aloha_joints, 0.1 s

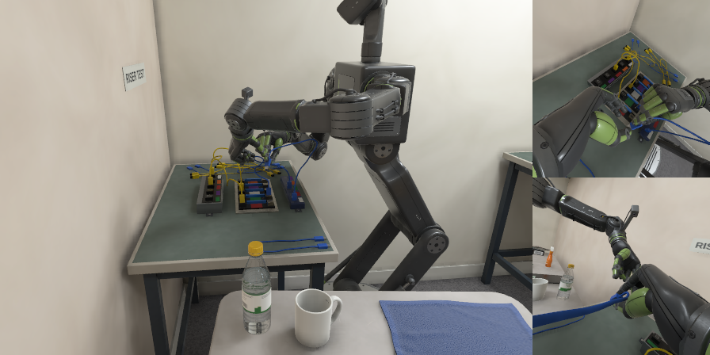R joints 12 19 -44 128 22 -38 23, 373 92 201, 26 71 -65, 62 39 68, 0, tips 15 37 124, 16 56 126, 6 45 62, -10 43 56, -22 42 50. L joints 90 54 -95 99 -55 61 -160, 412 125 228, -65 -41 -65, -73 57 38, 28, tips 15 -26 124, 24 -69 126, 6 -68 125, -10 -40 66, -21 -39 59. Torso joints 455. Base. Camera 500 1186 553, -10 -93 -35, -99 11 -1
[1.563, 0.946, -1.651, 1.731, -0.953, 1.071, -2.794, 0.29, 0.015, -0.026, 0.124, 0.024, -0.069, 0.126, 0.006, -0.068, 0.125, -0.010, -0.040, 0.066, -0.021, -0.039, 0.059, 0.203, 0.330, -0.760, 2.239, 0.381, -0.658, 0.405, 0.00, 0.015, 0.037, 0.124, 0.016, 0.056, 0.126, 0.006, 0.045, 0.062, -0.010, 0.043, 0.056, -0.022, 0.042, 0.050, 0.455, 0.000, 0.000, 0.000]

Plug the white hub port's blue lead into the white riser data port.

[1.575, 1.002, -1.631, 1.702, -0.920, 1.146, -2.852, 0.29, 0.015, -0.026, 0.124, 0.023, -0.069, 0.126, 0.006, -0.069, 0.125, -0.010, -0.040, 0.065, -0.021, -0.039, 0.059, 0.357, 0.308, -0.744, 2.314, 0.460, -0.932, 0.426, 0.00, 0.016, 0.048, 0.121, 0.018, 0.043, 0.121, 0.006, 0.045, 0.062, -0.010, 0.042, 0.056, -0.022, 0.042, 0.051, 0.456, 0.000, 0.000, 0.000]
